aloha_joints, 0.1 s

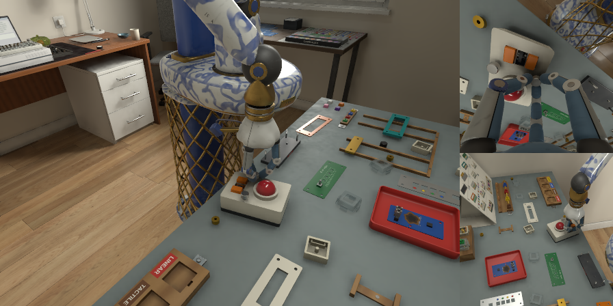R joints 81 55 53 133 -82 42 -72, 331 -178 68, -1 0 -100, -32 95 1, 14, tips 0 -16 147, 13 8 147, -11 6 147. Torso joints 584. Base. Camera 709 -555 480, -65 52 -56, 63 78 -2
[1.406, 0.965, 0.931, 2.314, -1.427, 0.735, -1.262, 0.10, 0.000, -0.016, 0.147, 0.013, 0.008, 0.147, -0.011, 0.006, 0.147, 0.584, 0.000, 0.000, 0.000]

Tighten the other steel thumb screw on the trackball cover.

[1.400, 0.960, 0.924, 2.313, -1.422, 0.727, -1.182, 0.00, 0.000, -0.005, 0.142, 0.000, 0.000, 0.140, -0.001, 0.000, 0.140, 0.584, 0.000, 0.000, 0.000]
